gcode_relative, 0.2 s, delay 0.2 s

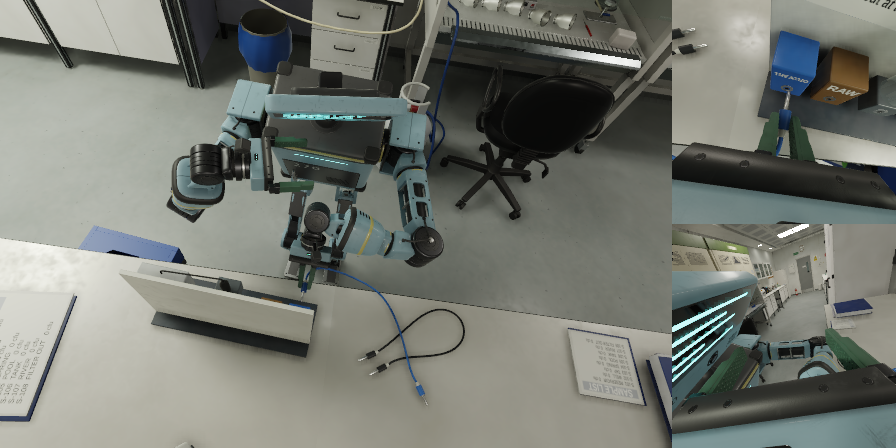R 381 -8 479, -32 94 -7, 95 32 -3, 110. L 515 31 112, 61 -1 -79, 0 -100 1, 16. Base. Camera 916 91 1123, -52 -1 -85, -17 98 10

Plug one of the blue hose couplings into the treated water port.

T2 G91 G1 X4.1 Y1.3 Z-14.5 A0.0 B0.0 C0.0 S0.2
